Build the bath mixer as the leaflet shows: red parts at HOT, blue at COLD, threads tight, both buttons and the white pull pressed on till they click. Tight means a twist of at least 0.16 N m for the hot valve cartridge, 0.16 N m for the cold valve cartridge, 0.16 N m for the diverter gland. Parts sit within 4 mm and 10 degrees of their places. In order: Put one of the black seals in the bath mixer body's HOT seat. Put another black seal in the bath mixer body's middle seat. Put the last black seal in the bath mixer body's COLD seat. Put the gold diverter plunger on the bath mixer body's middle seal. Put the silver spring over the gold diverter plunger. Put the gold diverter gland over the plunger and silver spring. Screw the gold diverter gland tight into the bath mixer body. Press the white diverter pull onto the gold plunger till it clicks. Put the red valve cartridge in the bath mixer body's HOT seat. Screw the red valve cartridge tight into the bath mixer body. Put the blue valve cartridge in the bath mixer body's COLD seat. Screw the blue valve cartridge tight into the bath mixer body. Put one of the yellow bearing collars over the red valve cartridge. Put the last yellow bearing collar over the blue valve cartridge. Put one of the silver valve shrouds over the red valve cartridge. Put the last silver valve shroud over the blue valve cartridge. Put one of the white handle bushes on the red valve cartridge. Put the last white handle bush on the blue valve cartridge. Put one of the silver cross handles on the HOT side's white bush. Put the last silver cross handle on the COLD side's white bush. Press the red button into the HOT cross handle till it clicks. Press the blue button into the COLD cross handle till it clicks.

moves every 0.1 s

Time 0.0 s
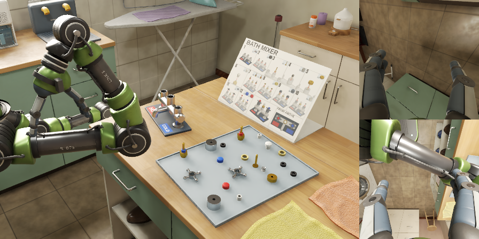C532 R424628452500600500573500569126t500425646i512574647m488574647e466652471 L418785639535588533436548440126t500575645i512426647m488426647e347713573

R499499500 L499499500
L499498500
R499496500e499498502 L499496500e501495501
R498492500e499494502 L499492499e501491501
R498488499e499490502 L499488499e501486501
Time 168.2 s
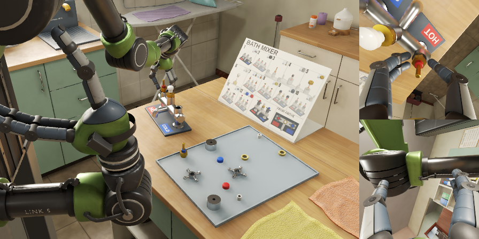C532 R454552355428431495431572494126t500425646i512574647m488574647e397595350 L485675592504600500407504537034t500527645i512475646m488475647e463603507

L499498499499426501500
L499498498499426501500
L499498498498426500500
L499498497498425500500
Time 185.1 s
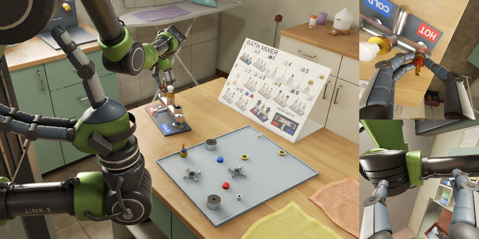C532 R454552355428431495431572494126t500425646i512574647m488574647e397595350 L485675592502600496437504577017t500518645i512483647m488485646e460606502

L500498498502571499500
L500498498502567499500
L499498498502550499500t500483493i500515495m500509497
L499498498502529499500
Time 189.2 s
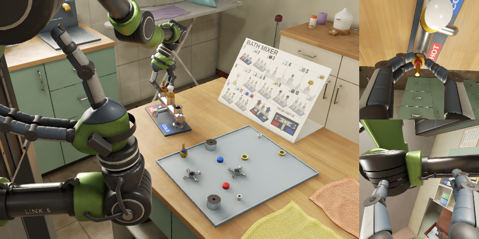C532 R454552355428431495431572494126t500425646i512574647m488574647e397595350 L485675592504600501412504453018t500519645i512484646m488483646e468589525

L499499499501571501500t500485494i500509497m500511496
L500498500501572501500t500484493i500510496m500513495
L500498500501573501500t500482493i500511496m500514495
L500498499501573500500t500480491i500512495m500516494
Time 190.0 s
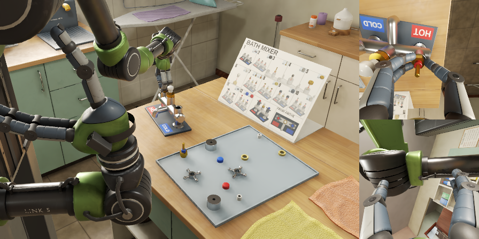C532 R454552355428431495431572494126t500425646i512574647m488574647e397595350 L485675592501600496464504593018t500519645i512485645m488483646e458608499

L502498499502567499500
L500498499502550499500t500478491i500514495
L498498499502529499500i500516494m500512495
L497498499501512499500i500518493m500510495
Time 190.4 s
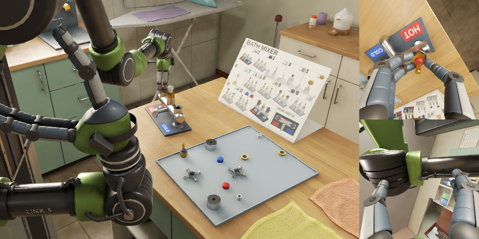C532 R455552355428431495431572494126t500425646i512574647m488574647e397595351 L486675592500600498516502599017t500518644i512481646m488487646e454610495

Li500519493
hold
L498499499500500500500
hold
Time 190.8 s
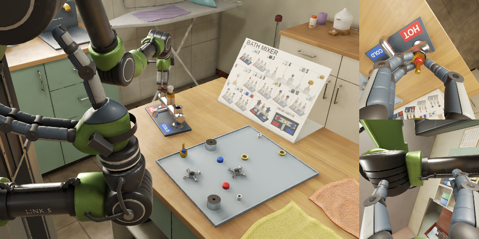C532 R455552355428431495431572494126t500425646i512574647m488574647e397595350 L486675592500600498517502599017t500518644i512481646m488486646e454610495

hold
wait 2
Lt500490496i500510497m500505498
Lt500501500i500501500m500501500
Lt500502500i500499500m500498500
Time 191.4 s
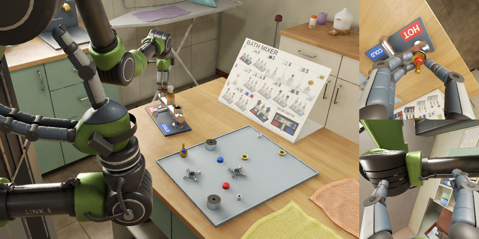C532 R455552355428431495431572494126t500425646i512574647m488574647e397595350 L486675592500600498517502599020t500520645i512479646m488486646e454610495

Lt500503500i500498500m500497500
L497499499t500503500i500497500m500495500
Lt500508500i500493500m500487500
Lm500486501
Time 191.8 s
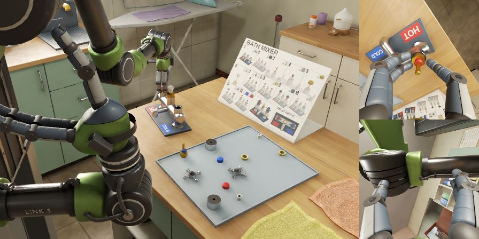C532 R454552355428431495431572494126t500425646i512574647m488574647e397595350 L486675592499600498518502598033t500526645i512474647m488477646e454610495

Lt500505501i500497500
Lm500496500
Lm500501500
L500494498500501500500m500501500
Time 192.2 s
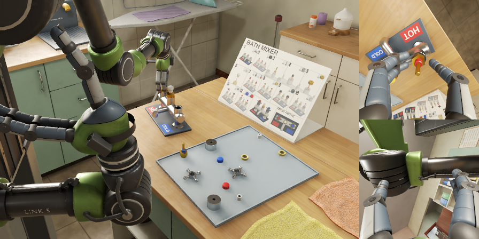C532 R454552355428431495431572494126t500425646i512574647m488574647e397595350 L486675592500600498518502598040t500529646i512472647m488472647e454610495

L498485498
L496471498
L497456498
L500448490
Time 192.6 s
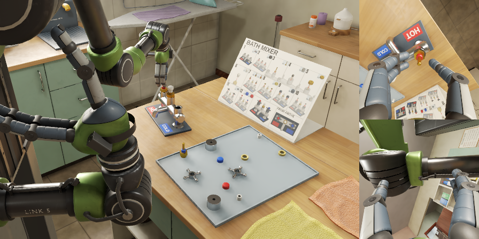C532 R454552355428431495431572494126t500425646i512574647m488574647e397595350 L485665592500600498518502598040t500529646i512472647m488472647e453610494

L505449477499498500500
L509465459499496500500
L513486445499493500500
L514503437499492500500
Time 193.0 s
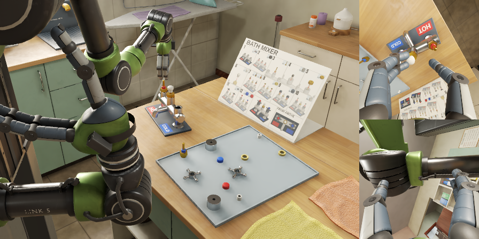C532 R454552355428431495431572494126t500425646i512574647m488574647e397595350 L488654579500600498513502599040t500529646i512472647m488472647e452612487

L515512434499492500500
L515515434499492500500
L515517434499492500500
L515517434499492500500
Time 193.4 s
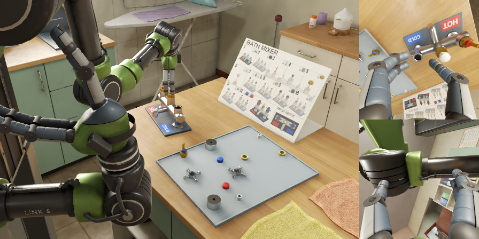C532 R454552355428431495431572494126t500425646i512574647m488574647e397595350 L494659556500600497504503600040t500529646i512472647m488472647e447615471

L515517434498493500500
L515516434498493500500
L515516434498493500500
L515516434499492500500
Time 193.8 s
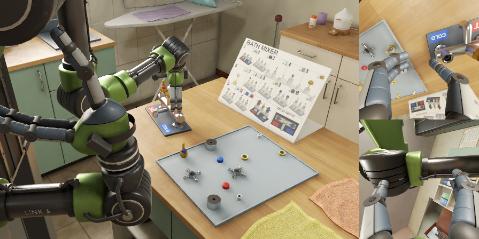C532 R454552355428431495431572494126t500425646i512574647m488574647e397595350 L499665534500600496495504600040t500529646i512472647m488472647e439615460

L515517434499492500500
L515520438499492499500
L514525443499493499500
L510529457498495500500
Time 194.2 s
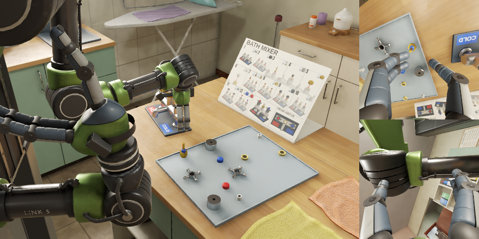C532 R454552355428431495431572494126t500425646i512574647m488574647e397595350 L505672513501600496486504599040t500529646i512472647m488472647e431615458

L506531473498497500500
L503526489
L502516497
L500507500
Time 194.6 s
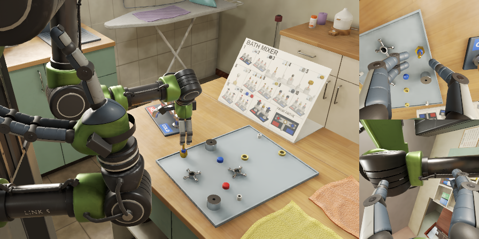C532 R454552355428431495431572494126t500425646i512574647m488574647e397595350 L506680508501600495484505599040t500529646i512472647m488472647e430614458

hold
hold
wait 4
L501500500
hold
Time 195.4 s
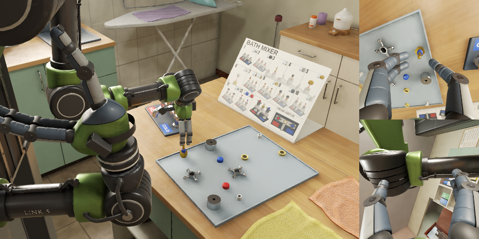C532 R454552355428431495431572494126t500425646i512574647m488574647e397595350 L506680508501600495484506599040t500529646i512472647m488472647e430614458

L501500500
hold
hold
L500509500500501500500
L499518500
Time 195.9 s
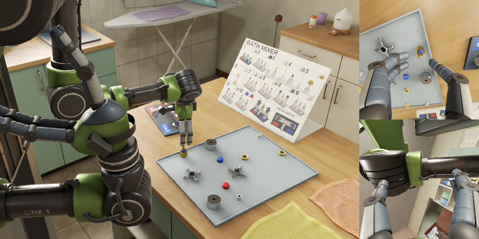C532 R454552355428431495431572494126t500425646i512574647m488574647e397595350 L506681508501600495485506599040t500529646i512472647m488472647e430615459

L499530500500502500500
L499535500
L500533500
L500524500
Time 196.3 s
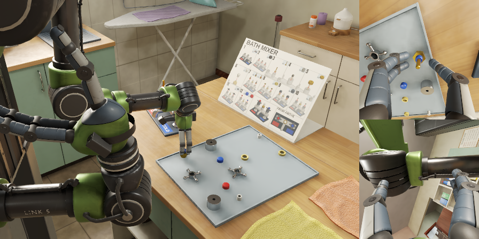C532 R454552355428431495431572494126t500425646i512574647m488574647e397595350 L506692508501600494486506599040t500529646i512472647m488472647e432615459

L500513500501500500500
hold
hold
hold
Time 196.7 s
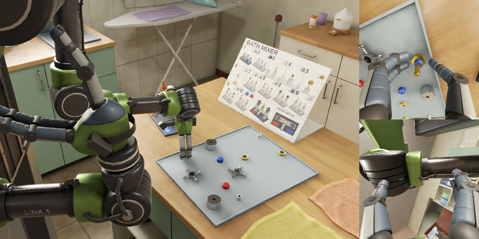C532 R454552355428431495431572494126t500425646i512574647m488574647e397595350 L506695509501600495486505599040t500529646i512472647m488472647e432615460

Lt500495500i500504500m500504500
L500500500i500505500m500505500
Lt500495500i500505500m500505500
Lt500495500i500505500m500505500
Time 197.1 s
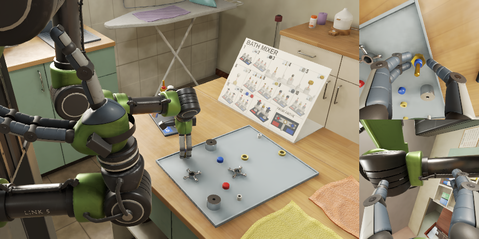C532 R454552355428431495431572494126t500425646i512574647m488574647e397595350 L506695509501600495486505599030t500524646i512477647m488477647e432615460

Lt500495500i500505500m500505500
Lt500495500i500505500m500505500
Lt500494500i500505500m500505500
Lt500500499i500501500m500505500
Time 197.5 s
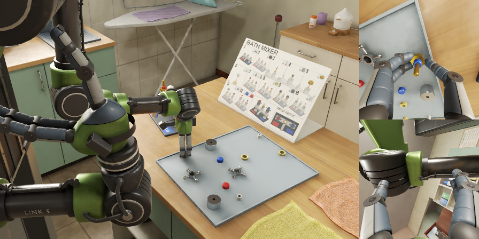C532 R454552355428431495431572494126t500425646i512574647m488574647e397595350 L506695509501600495486505599021t500520646i512480647m488482647e432615460

Lt500498499i500502499m500501500
Lt500494498i500505499m500503499
Lt500489497i500507498m500505498
Lt500489496i500508497m500506497
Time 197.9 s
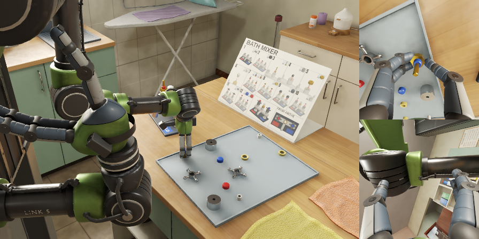C532 R454552355428431495431572494126t500425646i512574647m488574647e397595350 L506695509501600495486505599020t500518645i512481647m488482647e432615460

Li500509497m500507497
Lt500492497i500508497m500505498
L500498500
L500491500i500508498
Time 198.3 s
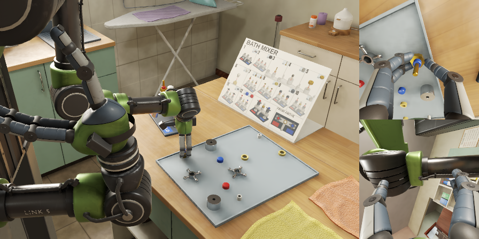C532 R454552355428431495431572494126t500425646i512574647m488574647e397595350 L506695509501600495486505599019t500518645i512481647m488482646e432615460

L499481502
L498468508500499500500
L498460516500497500500
L497463521500491500500t500491497i500509497m500507498
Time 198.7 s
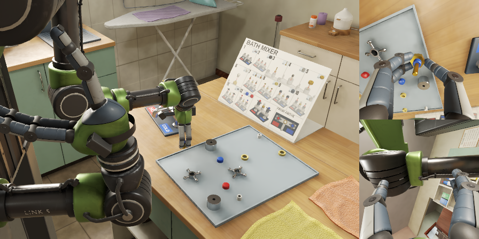C532 R454552355428431495431572494126t500425646i512574647m488574647e397595350 L505685512501600495484505599019t500518645i512481647m488482646e431615459

L497471524500484500500t500490497i500510497
L497478530500479500500t500489496i500511496m500508497
L496479536500477500500
L495478541500477500500
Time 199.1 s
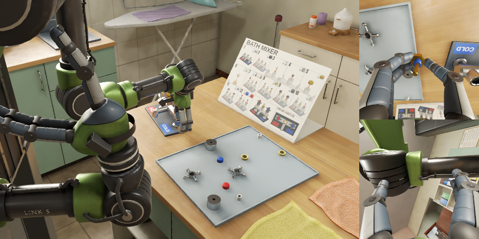C532 R454552355428431495431572494126t500425646i512574647m488574647e397595350 L504677522503600495462505592019t500518645i512481647m488483646e437615460

L495478542500477501500
L495478543500477501500
L495478543500477501500
L494477543500477500500
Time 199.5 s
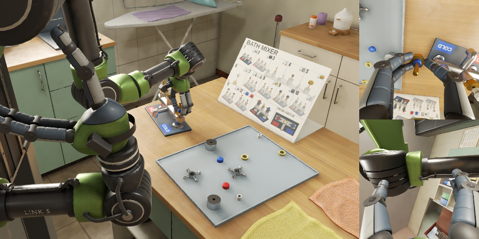C532 R454552355428431495431572494126t500425646i512574647m488574647e397595350 L502669537504600496438506578019t500518645i512481647m488483646e446616467

L495477542500477500500
L495478541500477500500
L495480540500477501500
L495487536500480501500
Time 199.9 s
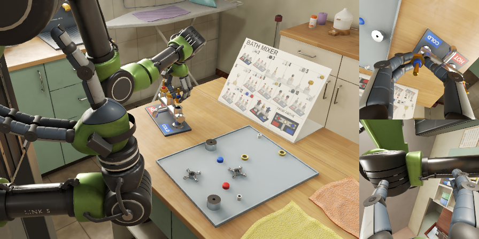C532 R454552355428431495431572494126t500425646i512574647m488574647e397595350 L501662551505600497419506559019t500518645i512481647m488483646e454614477

L496497530501483501500
L497510519501489500500
L498518510
L499516503
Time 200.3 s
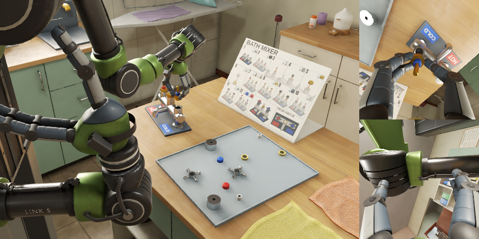C532 R454552355428431495431572494126t500425646i512574647m488574647e397595350 L500666558505600498412505548019t500518645i512481647m488483646e458612484

L499509500500500500500
L500503499
hold
hold
hold
